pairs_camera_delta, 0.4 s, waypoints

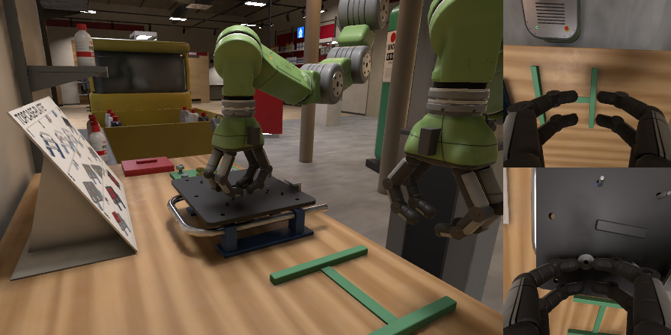R -24 50 607, -1 96 28, 77 -17 61, 16, tips 18 -17 131, 18 15 131, -18 13 130, -18 -12 130. L 239 79 414, 0 96 27, 47 24 -85, 24, tips 18 20 131, 18 -20 131, -18 -20 131, -18 20 130. Base. Camera 302, 0 -96 -28

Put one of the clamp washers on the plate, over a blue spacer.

R: position x=+0 y=+13 z=+5 grip=-14 thumb thumb_x=+0 thumb_y=+2 thumb_z=-1 index index_x=+0 index_y=-3 index_z=-2 middle middle_x=+0 middle_y=-1 middle_z=+0 ring ring_x=+0 ring_y=+1 ring_z=+0 | L: position x=+0 y=+0 z=+0 rotation rx=+0.0 ry=+0.5 rz=+0.1 grip=+1 thumb thumb_x=+0 thumb_y=+1 thumb_z=-1 index index_x=+0 index_y=+0 index_z=+0 middle middle_x=+0 middle_y=-1 middle_z=+0 ring ring_x=+0 ring_y=+1 ring_z=+0 | base forward=+0 left=+0 turn_left=+0.0
